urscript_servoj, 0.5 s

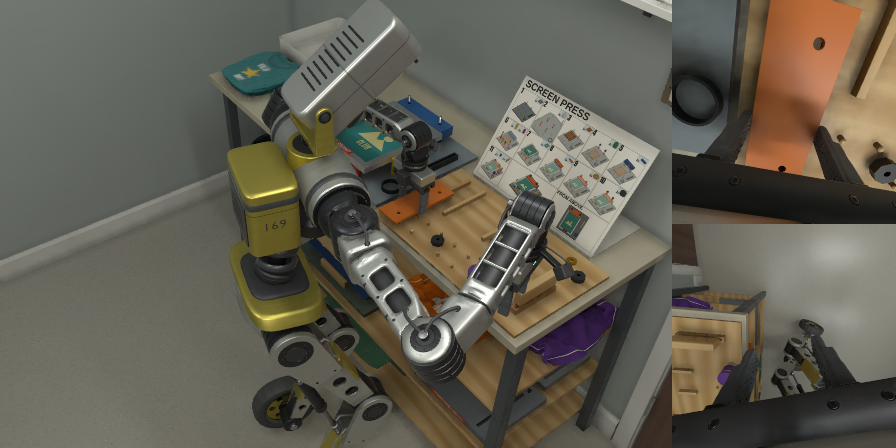R joints 98 90 -74 121 -76 111 90, 299 -389 1056, 0 0 -100, -83 -56 0, 60. L joints 60 47 -77 120 -114 91 -95, 361 166 836, 2 1 -100, 26 -97 0, 70. Torso joints 395. Base. Camera -311 -1139 2051, 25 71 -66, 94 -34 -1
servoj([1.7142, 1.5792, -1.2829, 2.1192, -1.3349, 1.9398, 1.5646]) # right
rq_move(116) # right
servoj([1.0463, 0.8283, -1.3438, 2.0911, -1.9818, 1.5935, -1.6600]) # left
rq_move(94) # left
set_torso([0.395])
set_base([0.000, 0.000, 0.0000])

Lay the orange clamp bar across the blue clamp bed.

servoj([1.1791, 0.8916, -1.2144, 2.1125, -1.7797, 1.7316, -1.5900]) # left
rq_move(126) # left
set_base([0.000, 0.000, -0.0004])
